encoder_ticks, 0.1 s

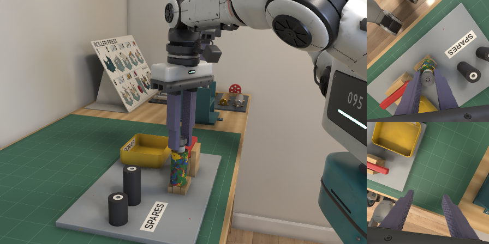R joints -12 119 31 99 -59 100 -157, 379 -410 204, 0 0 -100, 0 -100 0, 60. L joints 124 -14 -112 60 -46 84 19, 437 -120 128, 0 0 -100, 72 70 0, 26. Torso joints 221. Camera 450 551 393, -3 -95 -31, -100 1 4
1908,3404,2400,3169,1378,3191,258,60,3462,1884,772,2730,1528,3001,2267,26,221

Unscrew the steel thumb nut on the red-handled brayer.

1908,3403,2400,3170,1378,3190,258,60,3461,1888,780,2739,1517,2999,2576,16,221
